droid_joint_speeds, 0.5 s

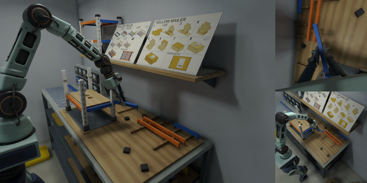R joints -18 23 -12 108 -20 31 -89, 584 15 196, 37 -20 -91, -88 -40 -27, 13. Torso joints 408. Base. Camera 70 -777 568, 59 75 -30, 79 -62 1

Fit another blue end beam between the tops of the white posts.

[-0.24, -0.36, 0.25, 0.06, 0.02, 0.58, -0.02, 1.00, 0.000, 0.000, 0.000, 0.000]
